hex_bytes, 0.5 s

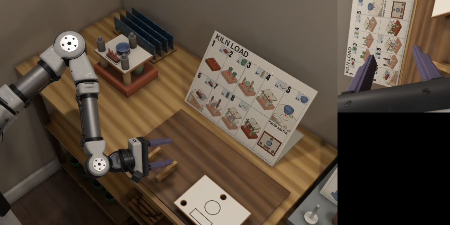R -15 1004 685, 90 23 37, 0 85 -53, 60. Base. Camera 1154, -1 77 64, 100 1 0

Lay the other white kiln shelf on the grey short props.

BF4BB368E80F9DCBD8746800800800
